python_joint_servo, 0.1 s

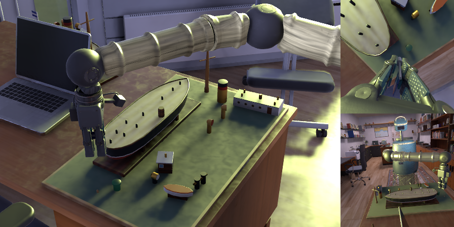R joints 98 -19 87 60 -82 -89 26, 689 443 869, 0 0 -100, -80 60 0, 13. Torso joints 494. Camera -207 948 1657, 63 -53 -56, -65 -76 -2
arm.servo_j([1.707, -0.327, 1.527, 1.049, -1.427, -1.559, 0.449])
arm.gripper.move(0.013)
torso.move(0.494)

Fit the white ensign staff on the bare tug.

arm.servo_j([1.714, -0.300, 1.541, 1.068, -1.433, -1.580, 0.152])
arm.gripper.move(0.000)
